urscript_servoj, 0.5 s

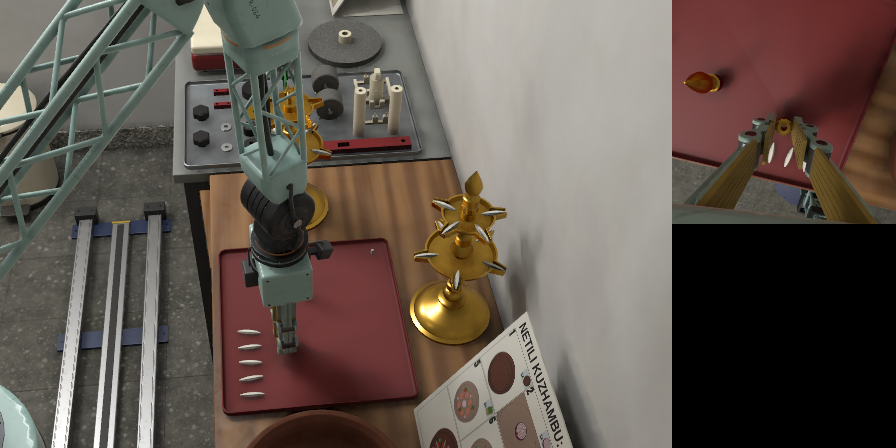R joints 60 45 132 0 3 22, 310 -487 46, 0 0 -100, -99 -13 0, 28. Torso joints 220. Camera -563 -461 1283, 67 -9 -74, -11 -99 2
servoj([1.0498, 0.7927, 2.3022, 0.0064, 0.0440, 0.3840])
rq_move(215)
set_torso([0.220])

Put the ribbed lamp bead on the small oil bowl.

servoj([0.9622, 0.6647, 2.2116, 0.0005, 0.2653, 0.4768])
rq_move(226)
